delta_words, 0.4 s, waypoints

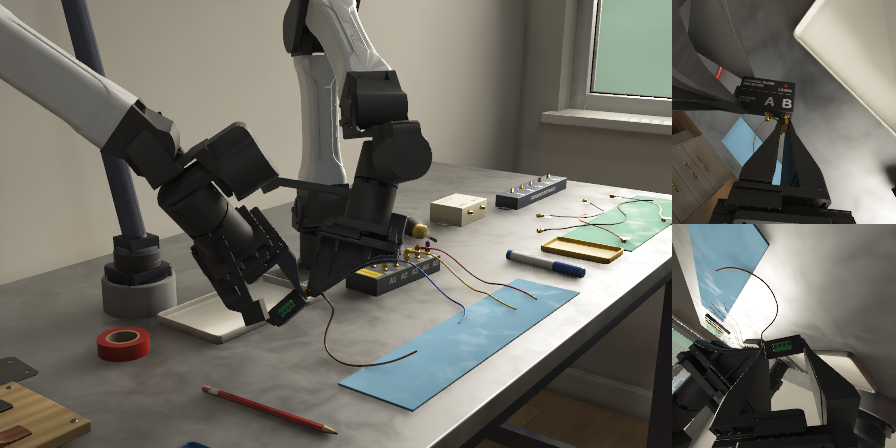R -59 347 892, 42 73 54, -77 60 -21, 44. L -27 347 954, -25 89 -38, 10 42 90, 7. Camera 417, 0 27 96, 100 0 0

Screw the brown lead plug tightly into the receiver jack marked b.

R right 0 tipaway 0 close 10 L near 1 tipnear 38 cw 32 tipright 10 close 7
